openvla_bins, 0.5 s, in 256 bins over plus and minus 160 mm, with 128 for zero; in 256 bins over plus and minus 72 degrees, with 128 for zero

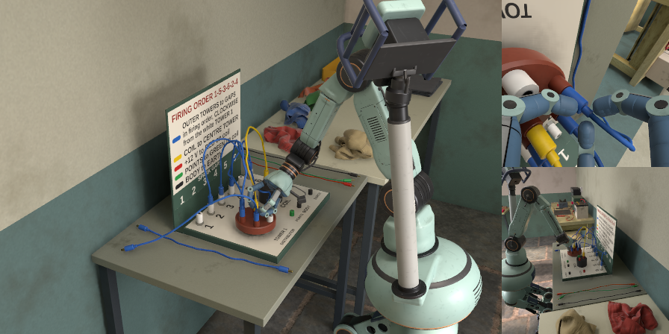R 18 139 1738, -62 77 -18, -48 -55 -69, 20, tips 0 -17 132, 15 9 132, -17 11 133. Base. Camera 1048, 0 -89 -47

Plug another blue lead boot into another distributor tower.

150 102 116 128 128 128 51 128 125 128 131 130 128 125 129 128 128 128 128
